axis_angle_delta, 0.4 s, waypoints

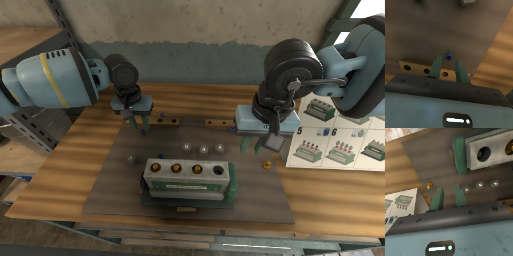R 428 -128 145, 0 1 -100, 0 100 1, 26. L 564 208 60, 0 -1 -100, 0 100 -1, 31. Base. Head 3 48. Camera 195 4 473, 67 4 -74, 6 -100 0

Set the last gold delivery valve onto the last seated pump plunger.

right position: 2.6 -8.6 -6.8; rotation: -0.78 0.07 0.62 0.7
left position: 0.0 0.0 0.0
